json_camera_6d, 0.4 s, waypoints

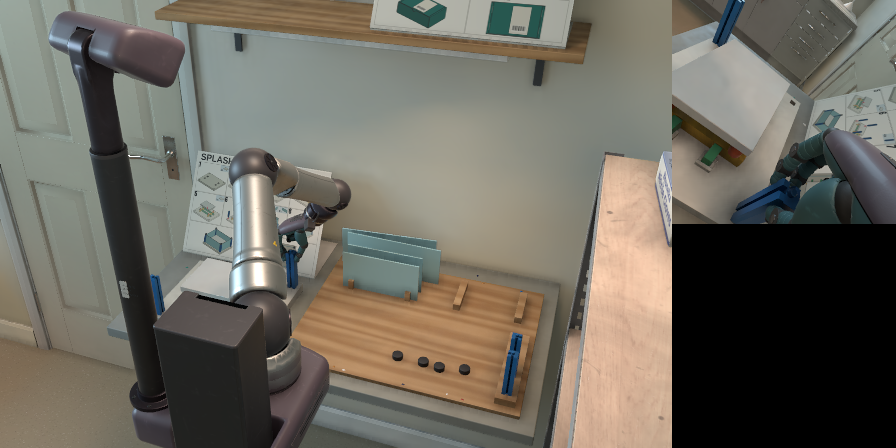R -117 86 1911, -2 85 53, -94 -21 28, 16, tips 16 33 123, 24 64 125, 4 63 124, -10 43 56, -22 42 51. Base. Camera 1202, -1 -85 -53
{"arm": {"position": [-0.117, 0.086, 1.911], "rotation": [-0.350, 0.493, -0.796, -0.936, -0.206, 0.284], "gripper": 0.016, "thumb": [0.016, 0.033, 0.123], "index": [0.024, 0.064, 0.125], "middle": [0.004, 0.063, 0.124], "ring": [-0.010, 0.043, 0.056], "little": [-0.022, 0.042, 0.051]}, "base": [0.000, 0.000, 0.000]}

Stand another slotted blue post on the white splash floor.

{"arm": {"position": [-0.117, 0.079, 1.907], "rotation": [-0.350, 0.489, -0.799, -0.936, -0.200, 0.289], "gripper": 0.024, "thumb": [0.016, 0.028, 0.123], "index": [0.024, 0.069, 0.125], "middle": [0.004, 0.068, 0.125], "ring": [-0.010, 0.042, 0.056], "little": [-0.021, 0.041, 0.052]}, "base": [0.000, -0.001, 0.000]}
